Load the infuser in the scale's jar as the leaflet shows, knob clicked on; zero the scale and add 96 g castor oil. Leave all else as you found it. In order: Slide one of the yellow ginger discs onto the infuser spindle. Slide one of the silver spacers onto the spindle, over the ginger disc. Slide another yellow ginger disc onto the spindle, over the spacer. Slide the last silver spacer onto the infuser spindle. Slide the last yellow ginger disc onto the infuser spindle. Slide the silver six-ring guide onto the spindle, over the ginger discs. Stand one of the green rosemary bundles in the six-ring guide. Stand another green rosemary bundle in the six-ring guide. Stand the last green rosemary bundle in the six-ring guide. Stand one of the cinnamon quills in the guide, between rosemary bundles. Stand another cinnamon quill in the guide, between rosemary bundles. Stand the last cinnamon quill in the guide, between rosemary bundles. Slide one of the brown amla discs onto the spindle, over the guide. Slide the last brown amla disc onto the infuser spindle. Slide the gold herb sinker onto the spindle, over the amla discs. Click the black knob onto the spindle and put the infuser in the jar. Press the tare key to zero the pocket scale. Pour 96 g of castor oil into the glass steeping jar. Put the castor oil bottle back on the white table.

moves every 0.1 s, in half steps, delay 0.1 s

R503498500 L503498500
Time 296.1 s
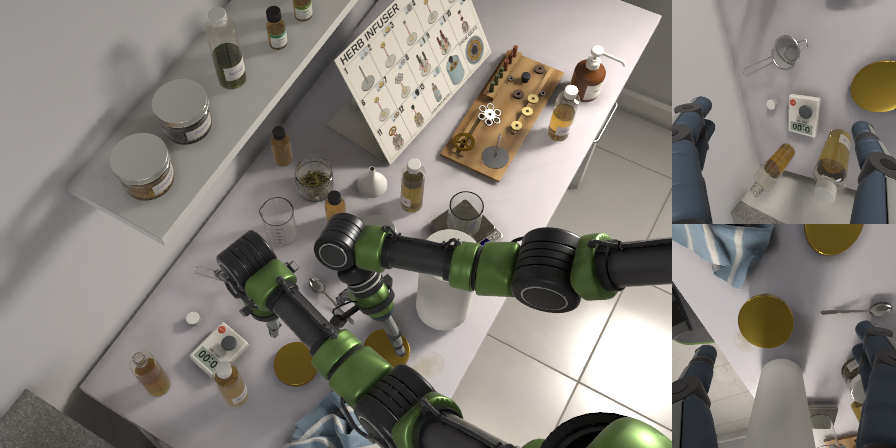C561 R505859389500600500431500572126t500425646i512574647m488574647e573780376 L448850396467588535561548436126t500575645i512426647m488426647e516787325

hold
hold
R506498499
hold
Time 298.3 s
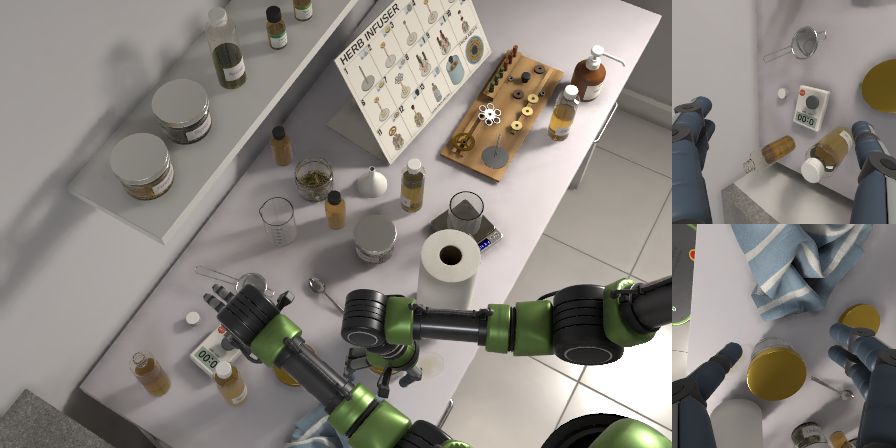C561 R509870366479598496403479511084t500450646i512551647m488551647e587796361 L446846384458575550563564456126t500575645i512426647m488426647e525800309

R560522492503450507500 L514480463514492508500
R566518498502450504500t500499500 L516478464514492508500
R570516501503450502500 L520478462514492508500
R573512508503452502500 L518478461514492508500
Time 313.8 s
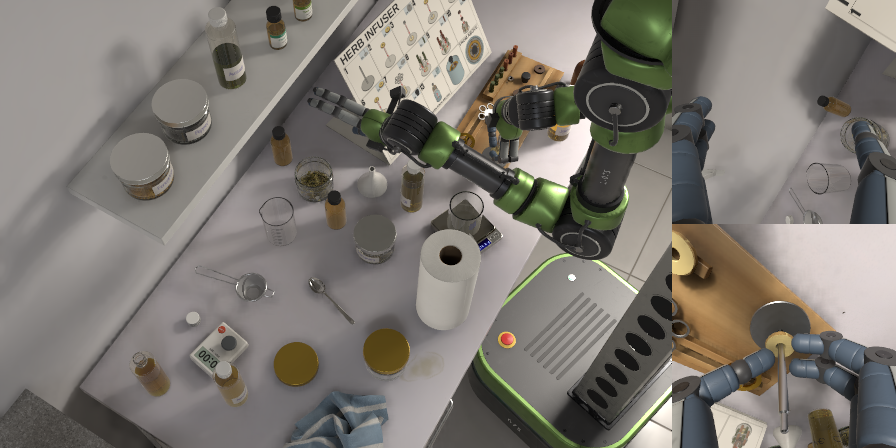C561 R574892506486599493527497404012t500484630i512515631m488511630e670812494 L490825483426536557550586511126t500575645i512426647m488426647e598812415

hold
R501506498
hold
hold
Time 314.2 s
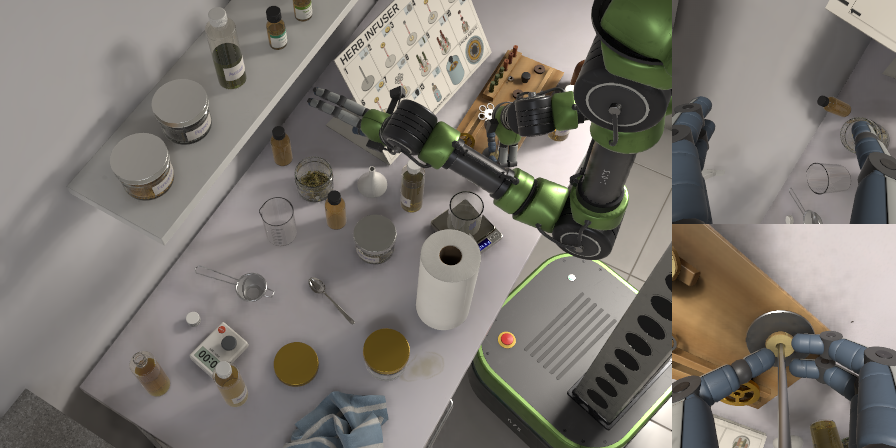C561 R575896506485599493527497404012t500484630i512515631m488511630e669812494 L490825483426536557550586511126t500575645i512426647m488426647e598812415

hold
Rt500501499i500498499
Rt500500501i500499500
Rt500498500i500502500m500502500
Rt500497500i500503500m500503500
Rt500496500i500504500m500504500
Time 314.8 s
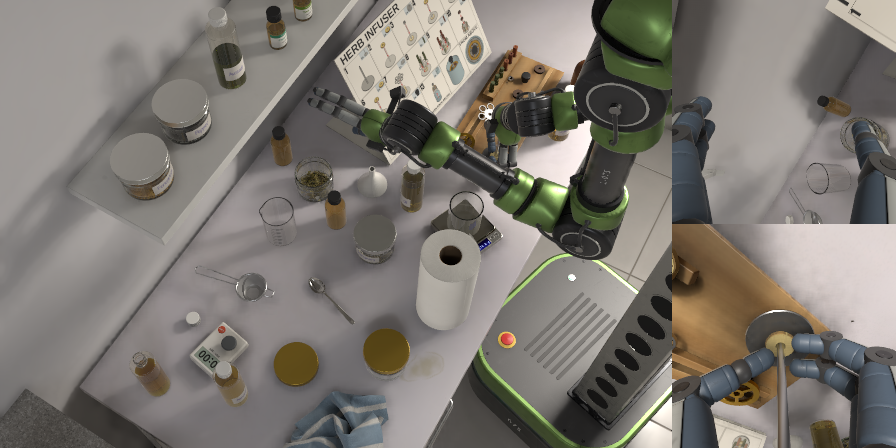C561 R574896506485599493527497404014t500483630i512515631m488512630e669812494 L490825483426536557550586511126t500575645i512426647m488426647e598812415

Rt500498500m500505501
hold
hold
R502476501i500500499m500502500
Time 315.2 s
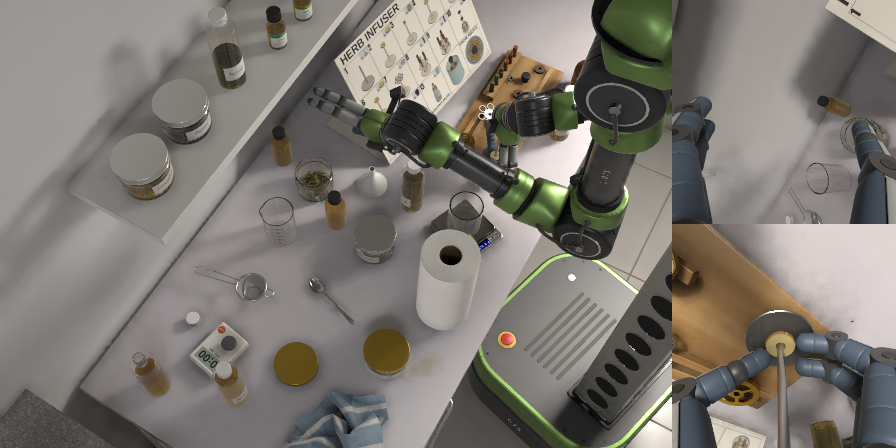C561 R574896506485599493527497404021t500480630i512519631m488517630e669812494 L490825483426536557550586511126t500575645i512426647m488426647e598812415

R502436501t500500499
R502398501m500501500
R505376504500502500500
R512382514500510500500
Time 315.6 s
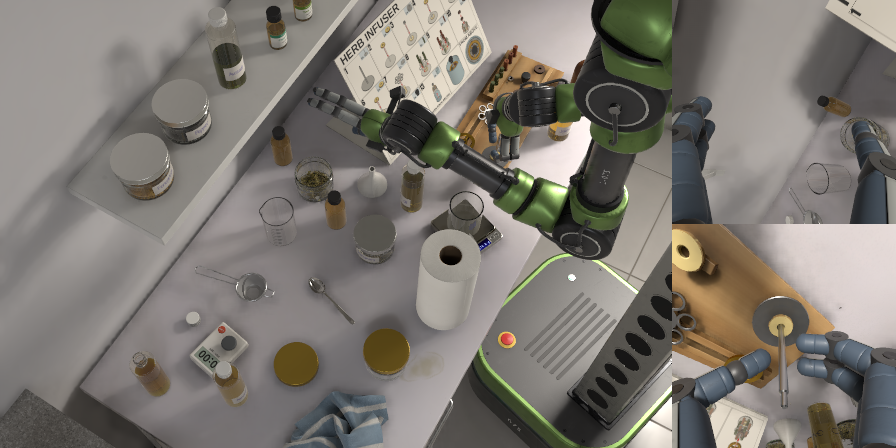C561 R574886506485599493527497404021t500480629i512518630m488518630e671812494 L489825483426536557550586511126t500575645i512426647m488426647e598812415

R523400529500520500500
R535434545498532499500
R542466558498540499500
R545488564498544499500
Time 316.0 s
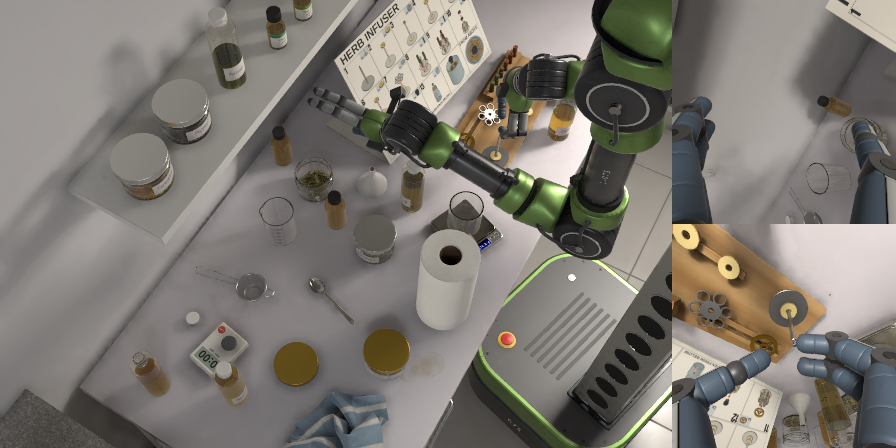C561 R578870511484599494515497401021t500480629i512518630m488518630e675812494 L490825483426536557550586511126t500575645i512426647m488426647e598812415

R548500567498546499500
R548502567498546499500
R548502567498548499500
R548502567498548499500
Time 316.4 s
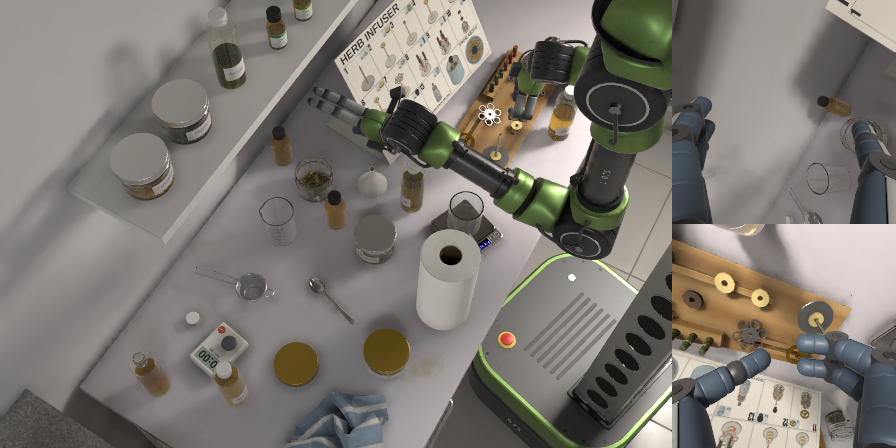C561 R585870522484599497489495401021t500480629i512518630m488518630e678812493 L490825483426536557550586511126t500575645i512426647m488426647e598812415

R548504567498548499500
R547504568498546499500
R547504568498546499500
R547504568498546499500
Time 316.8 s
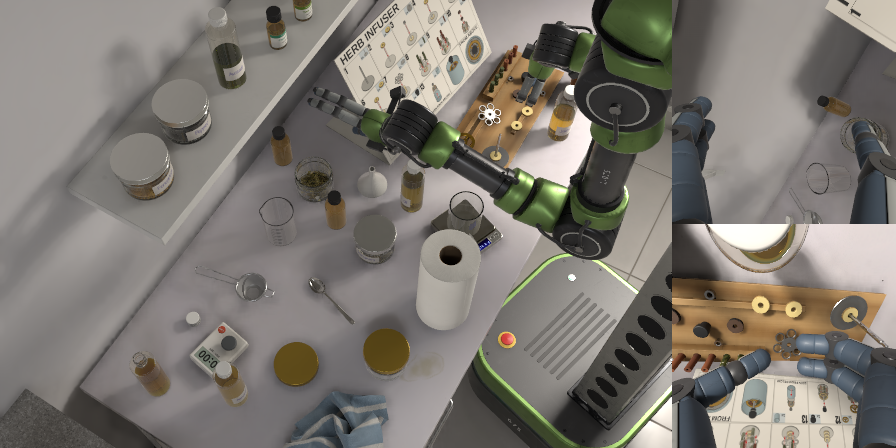C561 R593871533483599500463494407021t500480629i512518630m488518630e678812492 L490825483426536557550586511126t500575645i512426647m488426647e598812415

R548504567498548499500
R548504567498548499500
R548504567498548499500
R541526559500542497500
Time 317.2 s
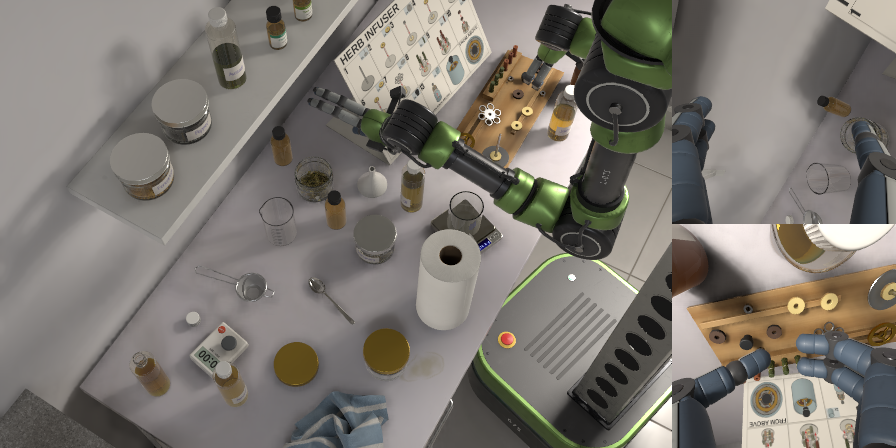C561 R600872544484599503440492420021t500480629i512518630m488518630e677812491 L490825483426536557550586511126t500575645i512426647m488426647e598812415

R533560546500532497500
R523592529500522497500
R514606515
R506590505
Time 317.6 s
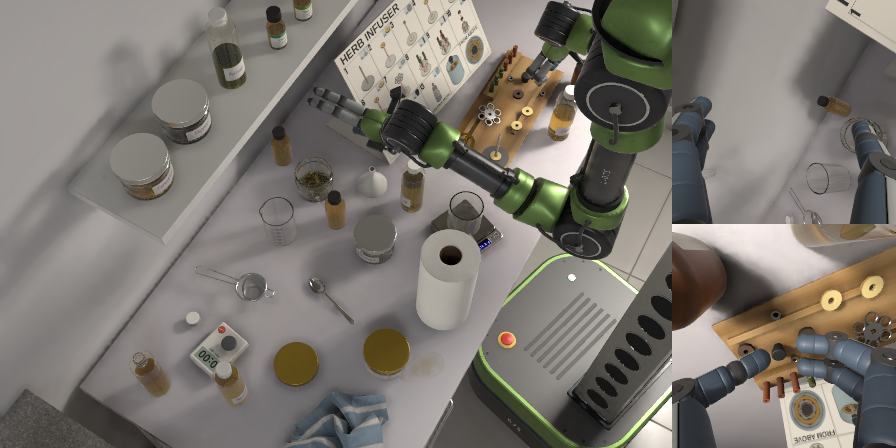C561 R606882552486599504426493433021t500480629i512518630m488518630e673812493 L490825483426536557550586511126t500575645i512426647m488426647e598812415

R503556500
hold
hold
hold
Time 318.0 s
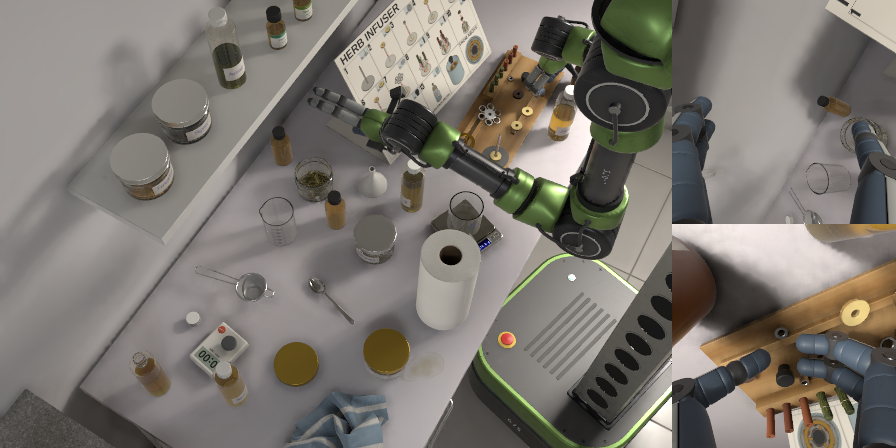C561 R606891552486599505426493434021t500480629i512518630m488518630e671812494 L490825483426536557550586511126t500575645i512426647m488426647e598812415

hold
R501508498
R501518498t500503499i500498499m500498499
R501528498t500501500i500499500m500500501
R504530498t500502499i500498499m500498499
